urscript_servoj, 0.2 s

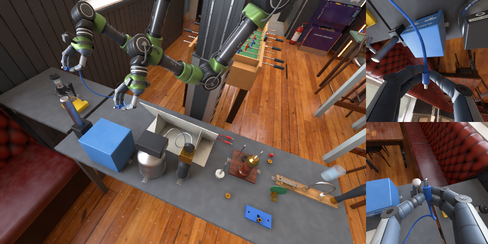R joints 32 10 122 46 -107 65, 561 -399 409, 67 -20 -71, -5 -97 22, 7, tips 0 -11 143, 12 14 146, -12 12 146. L joints -42 19 104 -44 -106 -65, 566 -86 371, 53 -28 -80, 22 96 -19, 8, tips 0 12 144, 12 -13 146, -12 -14 146. Torso joints 828. Base. Camera 859 347 862, -58 -29 -76, -55 83 10
servoj([0.5548, 0.1703, 2.1256, 0.8097, -1.8736, 1.1298]) # right
rq_move(240) # right
set_thumb([0.000, -0.011, 0.143]) # right
set_index([0.012, 0.014, 0.146]) # right
set_middle([-0.012, 0.012, 0.146]) # right
servoj([-0.7263, 0.3390, 1.8120, -0.7630, -1.8563, -1.1288]) # left
rq_move(238) # left
set_thumb([0.000, 0.012, 0.144]) # left
set_index([0.012, -0.013, 0.146]) # left
set_middle([-0.012, -0.014, 0.146]) # left
set_torso([0.828])
set_base([0.000, 0.000, 0.0000])

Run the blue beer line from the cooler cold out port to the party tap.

servoj([0.5990, 0.1193, 2.1107, 0.7813, -1.8699, 1.0510]) # right
rq_move(255) # right
set_thumb([0.000, 0.011, 0.131]) # right
set_index([0.012, -0.007, 0.136]) # right
set_middle([-0.012, -0.008, 0.136]) # right
servoj([-0.7844, 0.3570, 1.6737, -0.7037, -1.8759, -0.9831]) # left
rq_move(255) # left
set_thumb([0.000, -0.007, 0.135]) # left
set_index([0.012, 0.002, 0.139]) # left
set_middle([-0.012, 0.001, 0.139]) # left
set_base([0.000, 0.000, -0.0003])
